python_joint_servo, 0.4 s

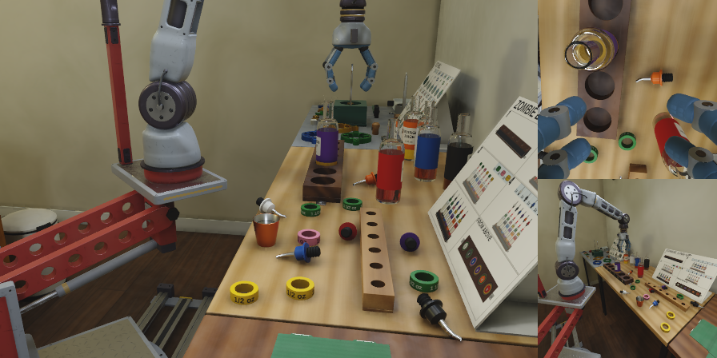R joints 42 9 103 0 67 -5, 658 -315 260, 0 0 -100, 80 -61 0, 60, tips 18 -38 147, 18 38 146, -18 38 147, -18 -38 147. Torso joints 328. Base. Camera -188 -1155 400, 55 77 -31, 81 -58 -1
arm.servo_j([0.735, 0.165, 1.806, 0.005, 1.169, -0.086])
arm.gripper.move(0.060)
arm.move_thumb(0.018, -0.038, 0.147)
arm.move_index(0.018, 0.038, 0.146)
arm.move_middle(-0.018, 0.038, 0.147)
arm.move_ring(-0.018, -0.038, 0.147)
torso.move(0.328)
base.move(0.000, 0.000, 0.000)

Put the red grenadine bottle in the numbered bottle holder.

arm.servo_j([0.849, 0.347, 1.603, 0.004, 1.186, -0.375])
